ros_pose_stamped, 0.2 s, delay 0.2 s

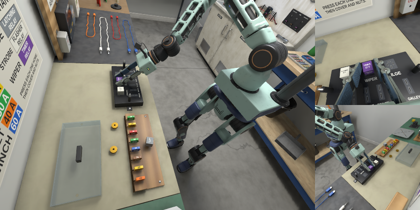R 577 -237 937, 73 -12 -67, -16 -99 0, 41. Base. Camera 722 289 1445, -40 -50 -77, -90 38 21
pose: {position: {x: 0.5773, y: -0.2372, z: 0.9367}, orientation: {x: 0.910, y: -0.073, z: 0.406, w: 0.033}}
gripper: {position: 0.0405}
base: {forward: 0.0000, left: 0.0000, turn_left: 0.000}

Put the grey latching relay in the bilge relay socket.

pose: {position: {x: 0.5724, y: -0.2346, z: 0.9607}, orientation: {x: 0.912, y: -0.077, z: 0.402, w: 0.034}}
gripper: {position: 0.0436}
base: {forward: -0.0001, left: 0.0001, turn_left: 0.000}
